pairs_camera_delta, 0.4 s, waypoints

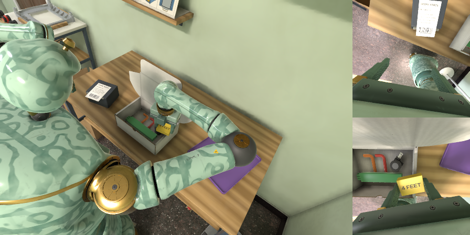R -49 43 804, -8 60 80, 91 37 -18, 59. L -477 -142 791, -11 63 77, 87 44 -24, 110. Base. Camera 779, 11 -63 -77

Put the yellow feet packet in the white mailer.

R: position x=-107 y=-45 z=+48 rotation rx=-3.2 ry=+7.2 rz=+10.8 grip=-2 | L: position x=+0 y=+0 z=+0 rotation rx=+0.0 ry=+0.1 rz=-0.1 | base forward=+0 left=+0 turn_left=+0.0
